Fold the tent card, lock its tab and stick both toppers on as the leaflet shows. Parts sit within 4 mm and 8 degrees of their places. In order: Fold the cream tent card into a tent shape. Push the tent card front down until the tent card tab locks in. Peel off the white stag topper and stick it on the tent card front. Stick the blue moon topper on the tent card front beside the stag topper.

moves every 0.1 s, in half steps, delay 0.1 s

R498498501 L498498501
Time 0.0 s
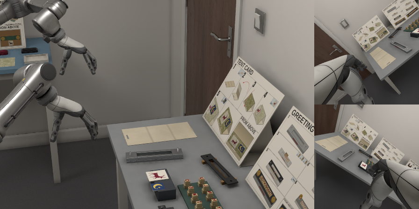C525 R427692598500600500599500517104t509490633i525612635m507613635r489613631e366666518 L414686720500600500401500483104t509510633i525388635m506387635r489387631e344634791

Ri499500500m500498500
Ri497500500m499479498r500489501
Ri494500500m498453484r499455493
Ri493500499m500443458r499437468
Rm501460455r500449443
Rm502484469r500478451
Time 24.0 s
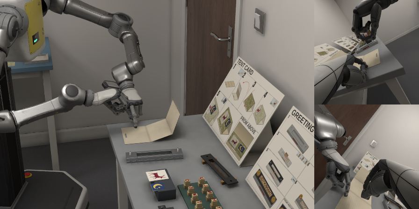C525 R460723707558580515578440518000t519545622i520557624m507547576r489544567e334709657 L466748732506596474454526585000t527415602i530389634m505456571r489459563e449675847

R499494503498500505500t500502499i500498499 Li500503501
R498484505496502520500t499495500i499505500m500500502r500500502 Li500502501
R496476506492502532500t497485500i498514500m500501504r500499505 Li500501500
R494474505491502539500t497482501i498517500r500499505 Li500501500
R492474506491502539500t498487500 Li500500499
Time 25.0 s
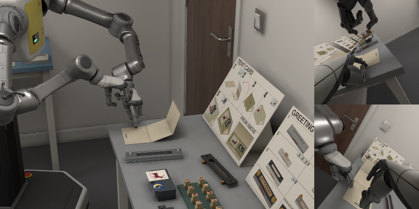C525 R457716709516599504597483519018t516526622i517575624m507547580r489543571e362684639 L466749732506597475454525585000t527415602i531384632m505456571r489459563e449674847

R503478507491502539500i500499500
R515478509492502536500
R534480513494502531500
R566488516495502522500
R594496519498500514500
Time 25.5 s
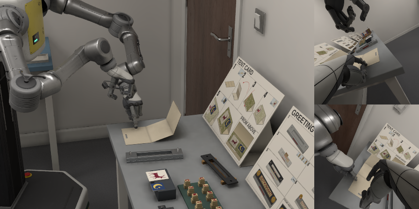C525 R458711710484599498597516517018t516526622i517575624m507547580r489543571e384673641 L466749732506597475454525585000t527415602i531382632m505456571r489459563e449674847

R606500520498500510500 Li500500499
R608500520497500508500
R606502520497500508500
R606502520499500507500 Li500501501
R606502520498500505500 Li500502501
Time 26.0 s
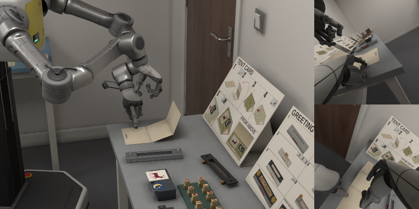C525 R484711715472596495594528516018t516526622i517575624m507547580r489543571e408671655 L466749732505597475454524585000t527415602i531381630m505456571r489459563e449674847

R600506518498500505500
R582518516498500505500 Li500501501
R558530511498500505500
R527538506497500503500
R502538499498500501500t500503500i500497500 Li499501500
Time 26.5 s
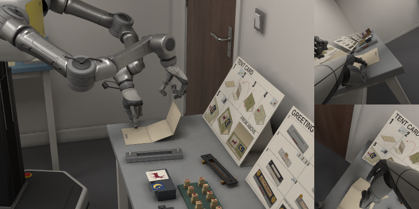C525 R507714719464593494592536516018t516526622i517575624m507547580r489543571e425668672 L466749732505597475454524585000t527415602i532381631m505456571r489459563e449674847

R487532495498502501500t500503499i500496499
R483522497499500503500t500501500i500499500
R481514497498500505500t500503500i500497500
R484510498499500507500t501504500i501495500
R491506500t501505500 Li500502501
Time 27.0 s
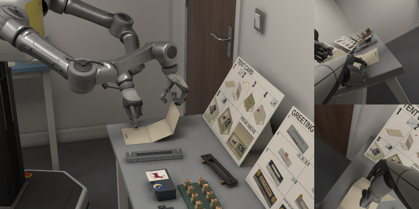C525 R505721718461592493590540516014t516529622i518572624m507547580r489543571e424671673 L466749732505597475454524585000t527415602i531381631m505456571r489459563e449674847

R496504500500500500500t501505500i501495500
R494504501500500496500t501505500i500495500
R493502499502500495500t501505500i500495500
R494500501500500496500t501505500i501495500
Rt501504500i501495500
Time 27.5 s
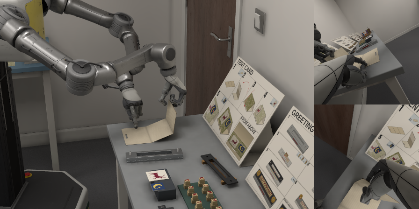C525 R503723718461592493590540516002t517537622i519564624m507547580r489543571e423672672 L466749732505597475454524585000t527415602i531381631m505456571r489459563e449674847

Rt501505500i501495500
Rt501504500i500495500
R496498500t501504500i500496499
R479492498502500486500t500502499i500497498e476506471
R461488496505500472500t500506497i501493496m500500497r500500498
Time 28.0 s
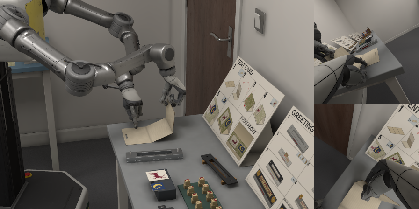C525 R503723718462592493591539516000t518542623i519559625m507547580r489543571e423673672 L466749732505597475454525585000t527415602i531381631m505456571r489459563e449674847

R447484493508500464500t501511495i502489493r500500497
R444484492507500462500t501511495m500500496r500500497
R444486492507500462500t501511495m500500497r500500497
R445488494507500462500t501511495m500500497r500500497 Li499501500
R442490493508500464500t501511495m500500497r500500497
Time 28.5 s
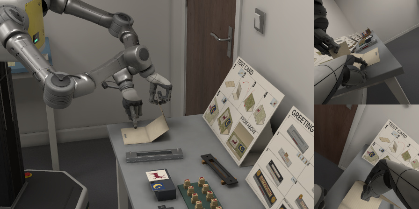C525 R493720716492600498598509517000t518542622i519559623m507547576r489544567e404679656 L466749732505597475454525585000t527415602i532382631m505456571r489459563e449674847

R438494495508500464500t501511495m500500497r500501497 L499500503
R436498494507500462500t501512495m500500497r500501497 Li498501500
R433502493507500462500t501512495m500500497r500501497
R431506492508498464500t501512495m500500497
R428510491508498464500t501512495m500501497r500501498 Li498501501
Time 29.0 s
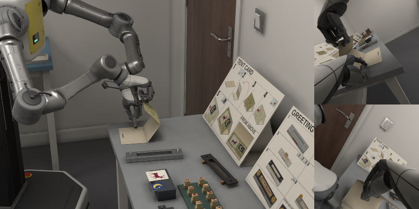C525 R480718714526596504595474516000t518542622i519559623m507547571r489545562e378691648 L466749732505597475454525585000t527415602i531382631m505456571r489459563e449674847

R425518490508500464500t501512495
R425524490506500464500t501512495i502488495m500501499r500502499 Li499501501
R432528491504500470500t501513494 Li499500500
R441530491505500476500t501513494
R460526494502500486500t501514494
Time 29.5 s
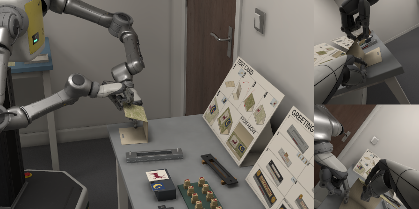C525 R463720711555583509582444514000t518541623i519559623m507548568r489547560e343706653 L466749732505597475454525585000t527415602i531382631m505456571r489459563e449674847

Rt501514493
R512494503500500509500t501514493i502489495e538478472 Li500501501
R538476507496500521500t501512494i502491496
R558464511494500531500t500505498i500496499
R567462514493500538500t500499500i500501500
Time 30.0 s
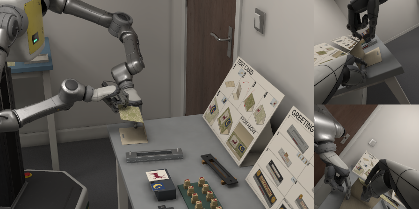C525 R461721710556582510581443514000t518540623i519559623m507548568r489547560e341706654 L466749732506597475454524585000t527415602i531381631m505456571r489459563e449674847

R565462513492500541500t500498500 Li500500499
R560462510492500541500t500499500
R555466510491500539500
R553474511493500538500t500499500i500503501m500499505r500498504 Li499501501
R551476512493500538500t499496499i499506500m500499506r500499505 Li499502501
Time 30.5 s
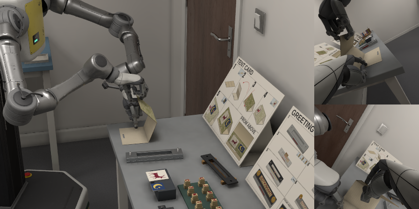C525 R477713713525597504595474516000t518539623i519560623m507548568r489547560e378686645 L466749732505597475454524585000t527415602i531381630m505456571r489459563e449674847

R547474512493500538500t500500499i499502500m500500506r500499506
R539464509494500536500t500498499i499503500m499500507r500499506
R535456504494500536500t499496499i499506500
R544464496494500536500t499492500i499509500m500499504r500498504
R561478490494500536500t499490500i499510500m500500502 Li500501501
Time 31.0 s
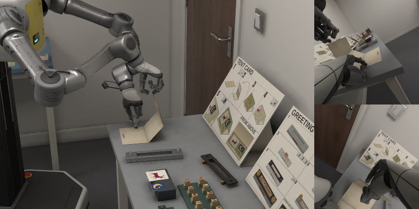C525 R487706714492600498598508517005t517536622i518567623m507547578r489545569e402671650 L466749732505597475454524585000t527415602i531381631m505456571r489459563e449674847

R579496484494500536500t498489500i499510500
R583506485493500534500t498489500i499511501 Li500502501
R555508491495500522500t498489504i499511505
R521502497t497488507i500507507
Rt498492506i500506506
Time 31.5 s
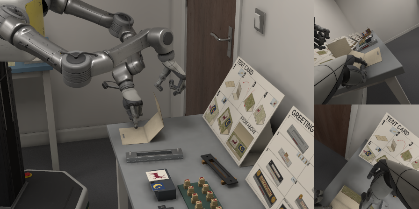C525 R504705711463593494591538516030t514519623i516584626m507547580r489543571e422661665 L466749732505597475454524585000t527415602i532381631m505456571r489459563e449674847

Rt499494503
hold
hold
Rt500501501
R499500503
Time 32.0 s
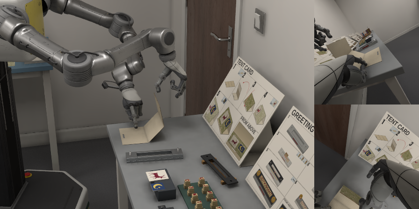C525 R504705710463593494591537516043t512510630i516590632m507547580r489543571e423661665 L466749732505597475453524585000t527415602i531381631m505456571r489459563e449674847

Rt500501500
Li499502501
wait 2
L498494501i500503501
L496488502
L493488503504508500500
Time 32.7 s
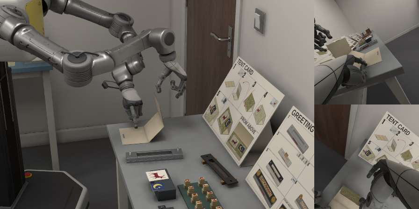C525 R504705710463593494591537516041t513511630i516590632m507547580r489543571e423661666 L466749732505597475454524585000t527415602i531381631m505456571r489459563e449674847

L489494505509514500500i500499499
Li500498499
L495500502503504501500
L495504504
L495506504
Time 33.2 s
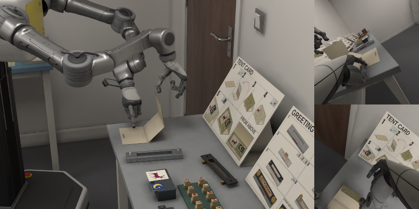C525 R504705710463593494591537516041t513511630i516590632m507547580r489543571e423661666 L465748733504598479459521589000t527415602i531382631m505456571r489459563e452668845

L497512508
L496516511
Li500502501
L496510506
hold
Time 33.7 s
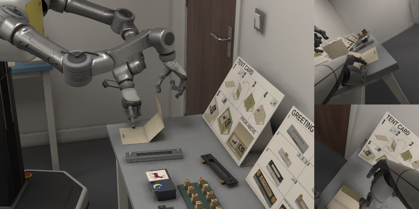C525 R504705710463593493591537516041t513511630i516590632m507547580r489543571e423661666 L464750734504597478459522589000t527415602i532376629m505456571r489459563e451669846

Li499507503
R503502501
R516524502499502507500 Li499508503
R528548503499502512500 Li499509504
R512558501 Li499510504
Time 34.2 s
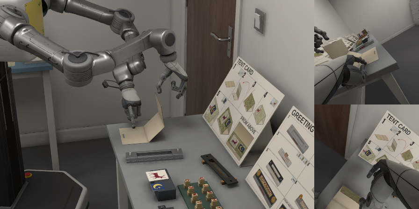C525 R505707710462592494591539515041t513511630i516590632m507547580r489543571e424662667 L464750734504597477459522589000t527415602i531376629m505456571r489459563e451670846

R481552497e489522496 Li499511504
R448524491 Li498512504
R429498488 Li498512505
R420494488 Li498512505
R420502488501500497500 L497508503i499513505
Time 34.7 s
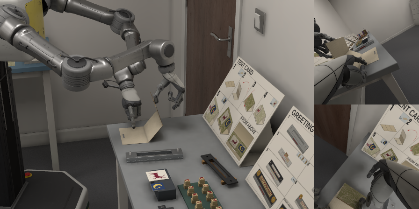C525 R499716709459591493590542515041t513511630i516590632m507547580r489543571e420666664 L464750734504597477459523589000t527415602i531377629m505456571r489459563e451670846

R423510489501500493500 Li499514505
R427518489502500486500
R434524490504500480500
R441528491506500475500 Li498514504
R449530494507500471500
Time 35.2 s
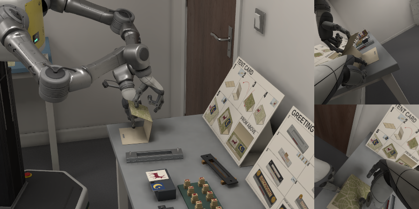C525 R481720706469595494594532515041t513511630i516590632m507547580r489543571e402670650 L464749733504597477459523588000t527415602i532378630m505456571r489459563e451670846

R459528497507500466500 Li498515504
R468522497505500463500 Li498516505
R473520499507500462500
R478516499507500462500e421540490 Li498516505
R482516499507500462500 Li498517505
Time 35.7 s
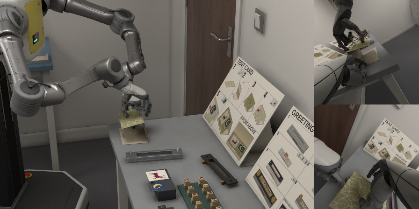C525 R472726705499600500599501516041t513511630i516590632m507547580r489543571e380680642 L464749733504597477459523588000t527415602i531379630m505456571r489459563e451670846

R485516500507500462500
R487516499506500464500 Li498518505
R491510500503500477500
hold
Li498518505
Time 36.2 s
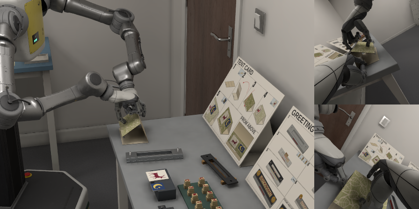C525 R469730704528596505595472516041t513511630i516590632m507547580r489543571e362691643 L464749733504597477459523588000t527415602i531380630m505456571r489459563e451670846

hold
hold
hold
R500500500
hold
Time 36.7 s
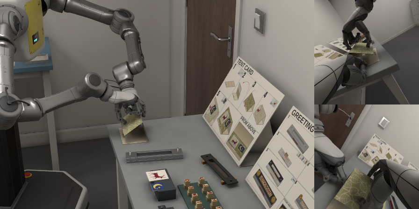C525 R469730704528596505595471515041t513511630i516590632m507547580r489543571e361692644 L464749733504597476459524588000t527415602i531383631m505456571r489459563e451670846

R500498500 Li499515505
hold
Li499514504
hold
R495504502502500490500 Li498513504
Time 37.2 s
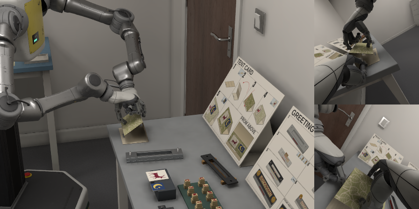C525 R470730704528596505595471515041t513511630i516590632m507547580r489543571e361692644 L464749733504597476459524588000t527415602i531383632m505456571r489459563e451670847

R486512502504500479500
R479520503505498467500
R477524504505498463500 Li498512503
R479524503505500467500
R483522501504500474500
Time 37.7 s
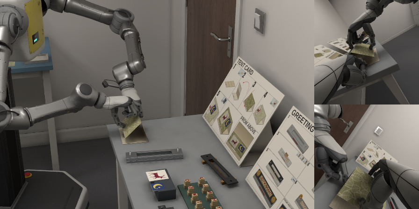C525 R467733704546588508587453515041t513511630i516590632m507547580r489543571e347703651 L464749733504597476459524588000t527415602i531383632m505456571r489459563e451670847

R487516501503500481500
R491512500503500488500 Li499512503
R496506500503500492500 Li499511503
R501504502
R503504503500500496500
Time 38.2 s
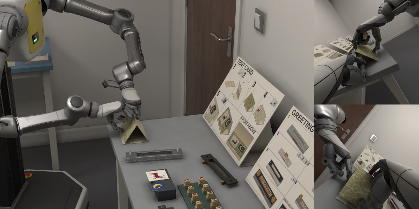C525 R465736704559580510579440514041t512511630i516591632m507547580r489543571e335714663 L464749733504597476459524588000t527415602i531382631m505456571r489459563e451670846

R505504502
R503504501
R501508502t500501501
R501510502 Li498511504
hold
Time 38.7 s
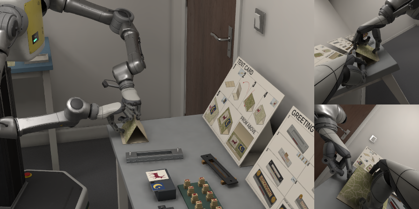C525 R465737704560579511578439513041t513512630i516591632m507547580r489543571e334715665 L464749734504597476459523588000t527415602i531382631m505456571r489459563e451670846

Rt500498501 Li499511504
hold
hold
Rt500497500i500498499 L497504503i499511503
L497496503507498501500
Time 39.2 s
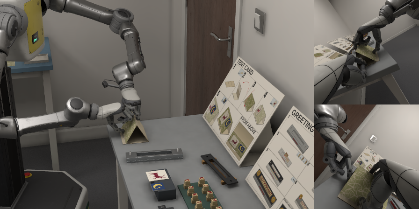C525 R465737704560579510578439514040t513513630i516592632m507547580r489543571e334715665 L464749734504597476459524588000t527415602i531382631m505456571r489459563e451670846

L495490504
Rt499496502i500499502 L496484511
R503502501t499493504i500501505 L494478525i500506502
R503496501t498492504i500503505 L491470539i501500500
R498486501i500504503 L489452553i501492498
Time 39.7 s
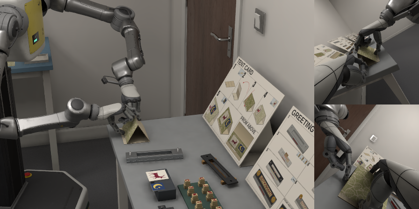C525 R466737704560579511578439513046t512508633i516594635m507547580r489543571e334716665 L464745737504598479458521588000t527415602i530391634m505456571r489459563e451667849

R494478501t499493501e504490485 L488434560i501491497
R485462500i500502500e501480473 L490420551
R478444499t500500499i500500499e497470464 L491416535i500497499
R465432496t500502499e488460459 L493428519
R461430496e484456459 L496444511
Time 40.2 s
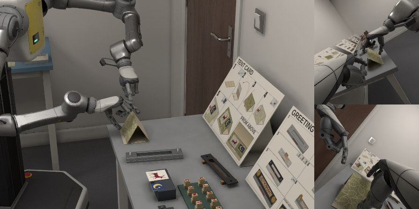C525 R463728704560579511578439513053t511503634i516597636m507547580r489543571e334712660 L462728748504598479458521588000t527415602i531382631m505456571r489459563e452656863

R472454497t500501500e490470472 L498468505
R489482500 L497488503
hold
hold
R509496472504514505500t500502500i500498500 L503498497
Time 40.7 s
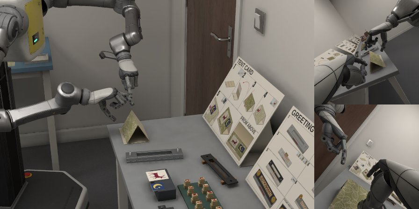C525 R458721703560579511578439513052t511504634i516597635m507547580r489543571e331705654 L461722749504598479458520589000t527415602i531382631m505456571r489459563e453650864

R520494443508528512500t501505498i500494497 L508498490
R527492429510534513500t502508495 L512500488
R528492426510534513500i500495495 L515500489
R529492428510534513500t501505495i500496495 L513500490
R529490428508534514500t500504500i500496500e542490486 L513498490500498500500
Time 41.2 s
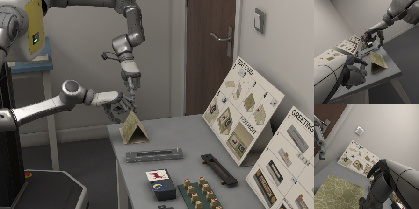C525 R464720687554584504584446489039t513512629i516589631m507547580r489543571e335705653 L464722746504598479458520589000t527415602i531382631m505456571r489459563e454649861

R527490429508534514500t501513498i501487499m500500497r500501498e546488486 L510498489
R528492426508536514500t500502499i500499500m500501500r500501500e548490489 L512498488
R528492426509536516500t500507498i501493497m500500499r500500499 L510498489
R529490428511534515500t500512497i501488496m500500497r500500497 L511498491
R527490429510534513500t501516497i502484496 L511500491
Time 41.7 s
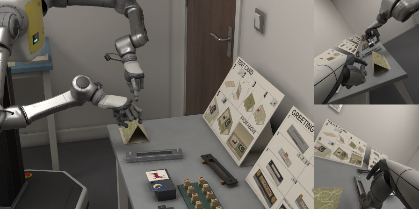C525 R471719668543590497582460460025t515522627i517579628m507547579r489544570e346702650 L468722743504598480458520588000t527415602i531382631m505456571r489459563e455648857

R528492426508534514500t498490500i499511500m500500502r500500502 L512498488
R528490426508536514500t499490498i499511497m500499504 L512498488
R528490426508536514500t498488498i498512499m500500503e565484497 L513498490
R529490428508534514500t499494500i499506501m500500501 L511500491500498500500
R528490426508534514500 L510498489
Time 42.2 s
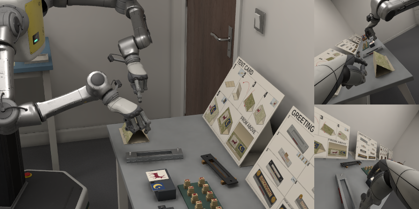C525 R478718649530595495570474433030t514519624i516583625m507547580r489544571e359699649 L472723740504598480458520588000t527415602i531382631m505456571r489459563e455647853

R528490426508534514500 L510498489
R528492426508534514500t500499501 L513498490
R528490426508534514500 L510498489
R528490426510534513500 L510498489
R528490426510534513500e581462510 L510498489
